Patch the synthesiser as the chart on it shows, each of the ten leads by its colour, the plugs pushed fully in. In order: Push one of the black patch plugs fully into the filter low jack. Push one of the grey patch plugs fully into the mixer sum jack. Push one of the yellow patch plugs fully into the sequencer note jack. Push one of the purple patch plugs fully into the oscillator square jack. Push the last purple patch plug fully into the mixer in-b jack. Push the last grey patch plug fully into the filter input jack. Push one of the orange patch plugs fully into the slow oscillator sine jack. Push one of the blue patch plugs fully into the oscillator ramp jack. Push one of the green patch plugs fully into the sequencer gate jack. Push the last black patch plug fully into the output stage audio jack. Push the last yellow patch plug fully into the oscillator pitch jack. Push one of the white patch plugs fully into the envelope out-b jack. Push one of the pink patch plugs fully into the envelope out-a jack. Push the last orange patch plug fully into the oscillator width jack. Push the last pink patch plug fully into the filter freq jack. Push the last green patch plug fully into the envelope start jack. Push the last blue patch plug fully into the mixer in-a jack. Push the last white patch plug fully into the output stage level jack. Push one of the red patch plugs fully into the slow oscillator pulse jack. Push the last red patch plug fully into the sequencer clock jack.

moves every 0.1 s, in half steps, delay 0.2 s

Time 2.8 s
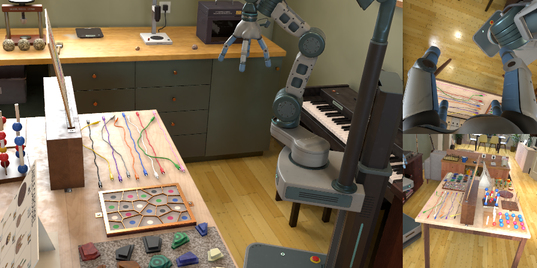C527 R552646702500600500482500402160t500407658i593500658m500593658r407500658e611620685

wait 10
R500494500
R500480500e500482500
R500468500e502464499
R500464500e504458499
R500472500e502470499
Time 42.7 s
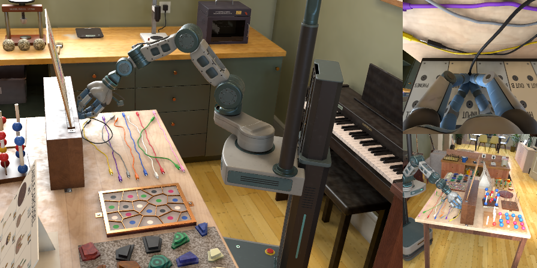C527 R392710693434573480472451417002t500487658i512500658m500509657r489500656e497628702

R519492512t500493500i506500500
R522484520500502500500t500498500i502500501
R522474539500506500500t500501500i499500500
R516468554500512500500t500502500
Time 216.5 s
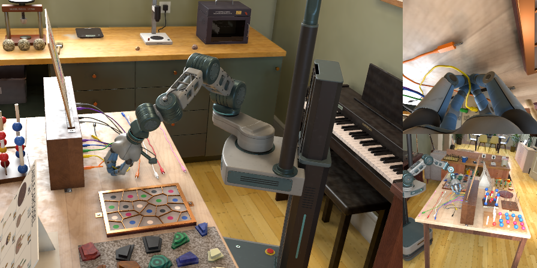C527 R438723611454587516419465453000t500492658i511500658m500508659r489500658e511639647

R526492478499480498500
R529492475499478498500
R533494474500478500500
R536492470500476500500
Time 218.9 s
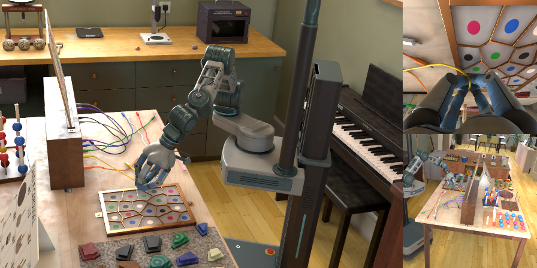C527 R466719583453587487461466415000t500492658i511500658m500508659r488500659e524630648

hold
hold
hold
hold
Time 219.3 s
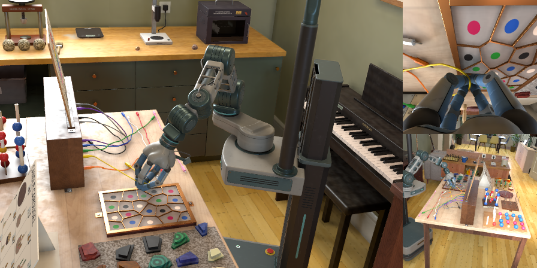C527 R466719583453587487461466415000t500492658i511500658m500508659r488500659e524630649

R503500497t500514491i478500486m500478485r523500485
R498500501499500498500t500498497i496500494m500497494r505500493
R494498502502500493500t500480501i516500499m500519499r485500498
R492496503503500490500t500478501i523500500m500526500r477500500
R491498503504500486500t500475500m500523501r476500500
R489498506505500483500t500481498r480500500
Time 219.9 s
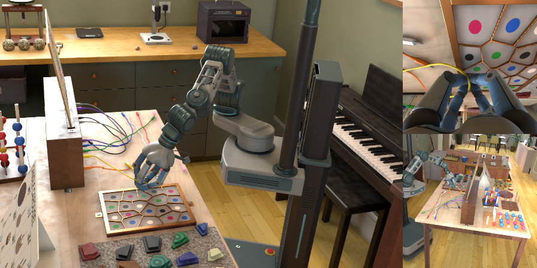C527 R465719584455588487460467415005t500487657i514500656m500512656r486500656e524630649

R491498505507500483500t500486498i505500500r486500499
R492494503505500483500
R494492502503500484500t500503500i491500498m500492498r506500499
R494488502504500486500t500513498i481500493m500482493r520500495
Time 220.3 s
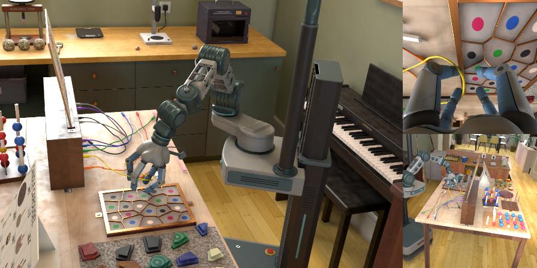C527 R464718585465593490457475413055t500460656i534500658m500534657r461500657e519631648

R494476502504500488500t500519495i474500488m500475489r528500491
R497464499t500514496i482500491m500482492
R498452501501500496500t500495504i517500506m500516506r490500505
R500448500
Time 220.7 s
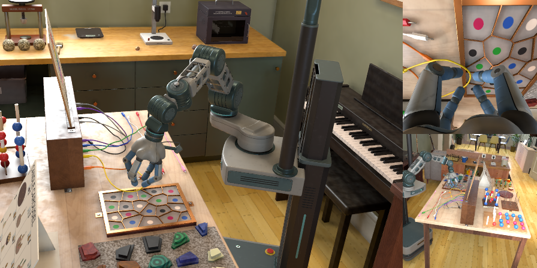C527 R463715585475597493455482413029t500470654i518500652m500519652r475500652e515631648

R500458500
R502472499
R500486500
hold
